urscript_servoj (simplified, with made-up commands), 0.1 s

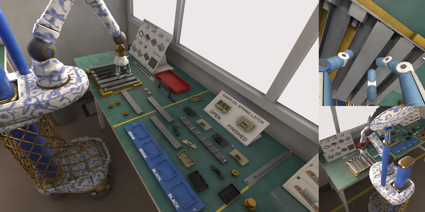R joints -24 37 -21 119 24 29 75, 449 39 37, -2 -2 -100, 2 -100 2, 40, tips 0 -49 148, 15 9 146, -15 9 146. Torso joints 592. Base. Camera 80 -937 677, 44 62 -66, 84 -53 6
servoj([-0.4267, 0.6386, -0.3716, 2.0840, 0.4112, 0.5100, 1.3083])
rq_move(183)
set_thumb([0.000, -0.049, 0.148])
set_index([0.015, 0.009, 0.146])
set_middle([-0.015, 0.009, 0.146])
set_torso([0.592])
set_base([0.000, 0.000, 0.0000])

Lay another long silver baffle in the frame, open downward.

servoj([-0.4308, 0.6245, -0.3809, 2.0850, 0.4030, 0.5233, 1.3114])
set_thumb([0.000, -0.050, 0.147])
